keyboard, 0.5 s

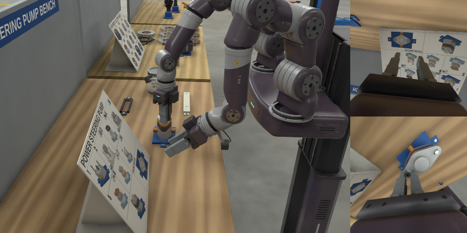R -21 625 1180, 0 100 0, 52 0 85, 15. L 4 581 913, -75 65 15, -20 0 -98, 45. Base. Camera 729, 1 46 89, 100 -2 0

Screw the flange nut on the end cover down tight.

R> a3 s2 e37 x15
